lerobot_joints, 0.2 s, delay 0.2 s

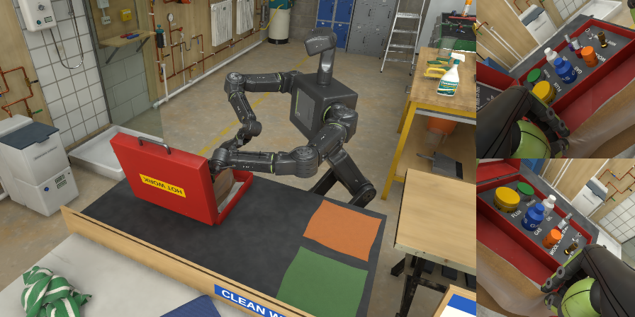R joints 97 4 -107 97 66 -96 134, 468 17 117, 3 4 -100, 79 -62 -1, 0, tips 14 38 123, 26 46 124, 2 47 124, -10 43 56, -22 42 51. L joints 86 37 -93 71 108 -51 -24, 598 149 120, -7 -5 -100, -61 79 0, 0, tips 16 -33 123, 24 -45 124, 5 -42 123, -10 -43 56, -22 -42 51. Torso joints 408. Base. Camera 819 1228 996, -26 -79 -56, -95 31 1
{"right_j1.pos": 96.7, "right_j2.pos": 3.7, "right_j3.pos": -106.9, "right_j4.pos": 97.1, "right_j5.pos": 65.5, "right_j6.pos": -95.7, "right_j7.pos": 133.9, "right_grip.pos": 0, "right_thumb_x.pos": 14.5, "right_thumb_y.pos": 37.9, "right_thumb_z.pos": 123.5, "right_index_x.pos": 25.9, "right_index_y.pos": 46.5, "right_index_z.pos": 124.5, "right_middle_x.pos": 2.3, "right_middle_y.pos": 47.3, "right_middle_z.pos": 124.0, "right_ring_x.pos": -10.5, "right_ring_y.pos": 42.9, "right_ring_z.pos": 55.8, "right_little_x.pos": -22.1, "right_little_y.pos": 41.9, "right_little_z.pos": 50.8, "left_j1.pos": 86.3, "left_j2.pos": 37.3, "left_j3.pos": -93.3, "left_j4.pos": 71.3, "left_j5.pos": 107.6, "left_j6.pos": -50.8, "left_j7.pos": -24.3, "left_grip.pos": 0, "left_thumb_x.pos": 16.3, "left_thumb_y.pos": -32.5, "left_thumb_z.pos": 122.8, "left_index_x.pos": 24.3, "left_index_y.pos": -44.7, "left_index_z.pos": 123.7, "left_middle_x.pos": 5.4, "left_middle_y.pos": -41.9, "left_middle_z.pos": 122.9, "left_ring_x.pos": -10.5, "left_ring_y.pos": -43.0, "left_ring_z.pos": 55.7, "left_little_x.pos": -22.2, "left_little_y.pos": -42.0, "left_little_z.pos": 50.8, "t1.pos": 407.9, "forward.pos": 0.0, "left.pos": 0.0, "turn_left.pos": 0.0}

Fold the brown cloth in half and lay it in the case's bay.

{"right_j1.pos": 96.9, "right_j2.pos": 1.9, "right_j3.pos": -105.7, "right_j4.pos": 97.6, "right_j5.pos": 66.6, "right_j6.pos": -97.6, "right_j7.pos": 135.4, "right_grip.pos": 0, "right_thumb_x.pos": 17.8, "right_thumb_y.pos": 58.7, "right_thumb_z.pos": 114.9, "right_index_x.pos": 20.0, "right_index_y.pos": 37.1, "right_index_z.pos": 120.0, "right_middle_x.pos": 4.6, "right_middle_y.pos": 39.1, "right_middle_z.pos": 119.3, "right_ring_x.pos": -10.7, "right_ring_y.pos": 43.2, "right_ring_z.pos": 55.7, "right_little_x.pos": -21.6, "right_little_y.pos": 41.9, "right_little_z.pos": 50.7, "left_j1.pos": 86.8, "left_j2.pos": 40.7, "left_j3.pos": -93.1, "left_j4.pos": 75.2, "left_j5.pos": 107.1, "left_j6.pos": -51.2, "left_j7.pos": -23.4, "left_grip.pos": 0, "left_thumb_x.pos": 16.8, "left_thumb_y.pos": -49.5, "left_thumb_z.pos": 116.7, "left_index_x.pos": 20.2, "left_index_y.pos": -36.9, "left_index_z.pos": 119.9, "left_middle_x.pos": 4.8, "left_middle_y.pos": -36.0, "left_middle_z.pos": 119.3, "left_ring_x.pos": -10.6, "left_ring_y.pos": -43.2, "left_ring_z.pos": 55.3, "left_little_x.pos": -21.5, "left_little_y.pos": -41.2, "left_little_z.pos": 51.1, "t1.pos": 407.9, "forward.pos": 0.0, "left.pos": 0.0, "turn_left.pos": 0.0}
